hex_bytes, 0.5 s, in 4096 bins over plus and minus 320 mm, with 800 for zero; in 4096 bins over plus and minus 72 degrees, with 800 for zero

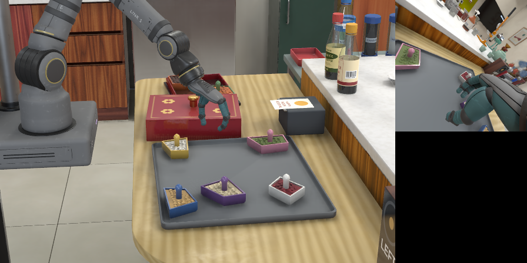R 30 616 1521, 0 100 1, 83 1 -56, 41, tips 13 12 105, 20 65 106, 5 65 105. Base. Camera 745, -1 39 92, 100 1 0

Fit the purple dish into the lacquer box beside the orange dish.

5D9A4384B7FE7F8A5D7EE800800800800800800800800800800800800
